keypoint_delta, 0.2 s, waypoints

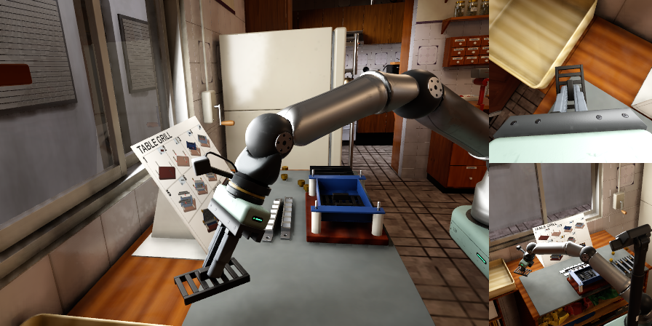R -64 301 442, -44 87 -22, -46 0 89, 12. Base. Camera 410, -1 29 96, 100 5 0

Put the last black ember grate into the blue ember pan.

R500490500498500504502500496 B500500500
